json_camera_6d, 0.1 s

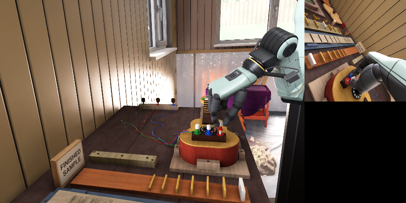R 206 60 658, -5 88 47, -99 2 -14, 0, tips 20 42 148, 22 69 150, 8 54 75, -13 51 68. Base. Camera 397, -5 -96 -28
{"arm": {"position": [0.206, 0.060, 0.658], "rotation": [0.134, 0.470, -0.873, -0.990, 0.018, -0.142], "gripper": 0.000, "thumb": [0.020, 0.042, 0.148], "index": [0.022, 0.069, 0.150], "middle": [0.008, 0.054, 0.075], "ring": [-0.013, 0.051, 0.068]}, "base": [0.000, 0.000, 0.000]}

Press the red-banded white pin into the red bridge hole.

{"arm": {"position": [0.206, 0.064, 0.659], "rotation": [0.134, 0.470, -0.873, -0.990, 0.019, -0.141], "gripper": 0.000, "thumb": [0.024, 0.062, 0.141], "index": [0.025, 0.051, 0.143], "middle": [0.008, 0.054, 0.076], "ring": [-0.013, 0.051, 0.068]}, "base": [0.000, 0.000, 0.000]}
